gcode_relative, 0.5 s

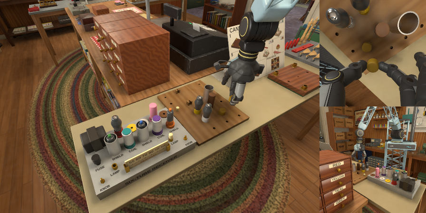R 479 -373 98, 1 -1 -100, 39 -92 1, 23, tips 0 -25 176, 30 101 173, 0 22 177, -30 101 174. Camera 398 239 560, 44 -59 -68, -82 -58 -3

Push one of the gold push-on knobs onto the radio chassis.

G91 G1 X28.8 Y97.1 Z38.6 A0.0 B0.0 C-10.5 S8.1
M100 (index) 0.0 -4.6 2.4
M100 (ring) 0.0 -5.3 1.2
